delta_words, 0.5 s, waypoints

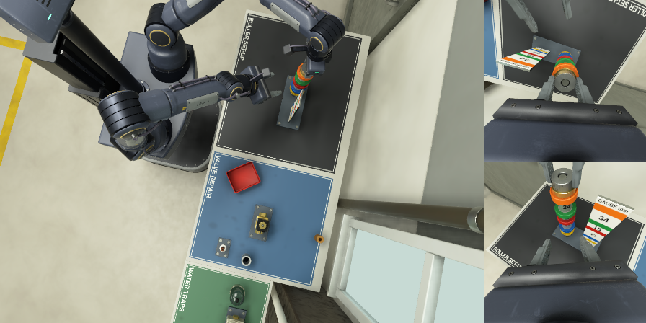R 106 1043 360, 66 70 27, 38 0 -93, 56. L 214 995 397, 0 100 0, 1 0 100, 40. Base. Camera 1252, 0 100 9, 100 0 0

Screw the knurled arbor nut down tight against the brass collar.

R right 0 L left 1 near 1 cw 1 open 24
